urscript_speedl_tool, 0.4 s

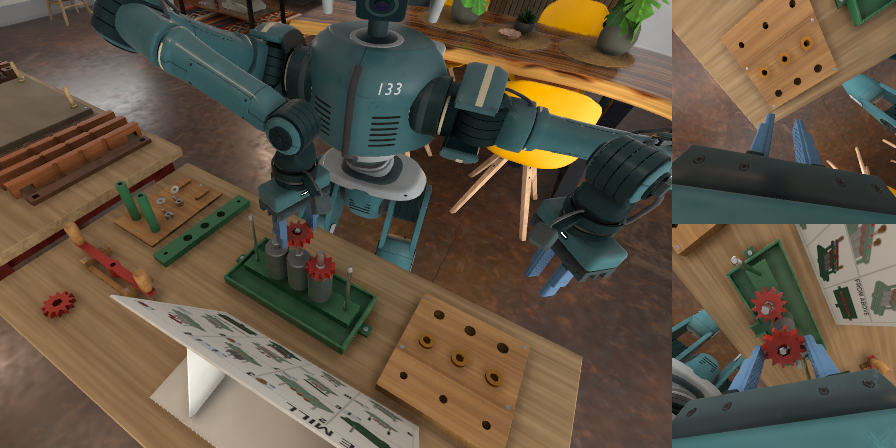R -47 478 444, -1 100 0, -73 -1 -69, 56. L 338 446 330, -1 100 -1, -22 1 98, 27. Base. Camera 1475, 3 72 70, 100 -5 0

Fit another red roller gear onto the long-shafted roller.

speedl(in_tool([-0.002, -0.001, 0.022, 0.00, 0.00, 0.00]), a=5) # right
rq_move(148) # right
speedl(in_tool([0.000, 0.000, 0.000, 0.00, 0.00, 0.00]), a=5) # left
rq_move(193) # left
set_base([0.000, 0.000, 0.000])
